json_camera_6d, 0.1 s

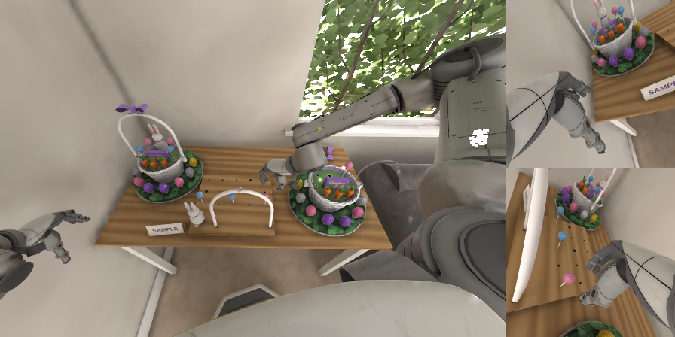R 76 65 691, 1 66 75, -79 -46 41, 49, tips 13 18 134, 26 83 136, 7 84 135, -11 44 71. L -543 212 524, 0 66 76, 30 72 -63, 104, tips 9 10 133, 25 -112 135, 6 -113 135, -11 -113 131. Base. Head -17 49. Camera 720, 0 -66 -75
{"right": {"position": [0.076, 0.065, 0.691], "rotation": [-0.614, 0.597, -0.516, -0.789, -0.457, 0.411], "gripper": 0.049, "thumb": [0.013, 0.018, 0.134], "index": [0.026, 0.083, 0.136], "middle": [0.007, 0.084, 0.135], "ring": [-0.011, 0.044, 0.071]}, "left": {"position": [-0.543, 0.212, 0.524], "rotation": [0.955, -0.220, 0.197, 0.295, 0.722, -0.625], "gripper": 0.104, "thumb": [0.009, 0.010, 0.133], "index": [0.025, -0.112, 0.135], "middle": [0.006, -0.113, 0.135], "ring": [-0.011, -0.113, 0.131]}, "base": [0.000, 0.000, 0.000], "head": [-0.298, 0.851]}

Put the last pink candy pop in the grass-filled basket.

{"right": {"position": [0.056, 0.092, 0.694], "rotation": [-0.551, 0.628, -0.550, -0.835, -0.412, 0.365], "gripper": 0.049, "thumb": [0.013, 0.018, 0.134], "index": [0.026, 0.083, 0.136], "middle": [0.007, 0.084, 0.135], "ring": [-0.011, 0.044, 0.070]}, "left": {"position": [-0.543, 0.212, 0.524], "rotation": [0.955, -0.221, 0.196, 0.295, 0.722, -0.625], "gripper": 0.104, "thumb": [0.009, 0.010, 0.133], "index": [0.025, -0.112, 0.135], "middle": [0.006, -0.113, 0.135], "ring": [-0.011, -0.113, 0.131]}, "base": [0.000, 0.000, 0.000], "head": [-0.296, 0.851]}
